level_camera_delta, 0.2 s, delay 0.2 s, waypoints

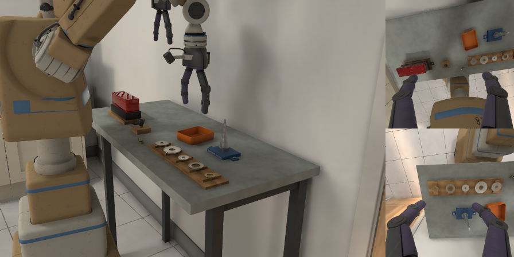R 7 233 946, 0 100 -1, -45 0 89, 94, tips 0 -58 146, 0 53 147. L -106 91 1314, 0 100 0, 41 0 -91, 126, tips 0 75 146, 0 -74 147. Base. Camera 437, 0 31 95, 100 -1 0

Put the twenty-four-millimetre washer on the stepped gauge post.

R503591504500494500477t500512500i500488500 L500500500500500500500 B500500500
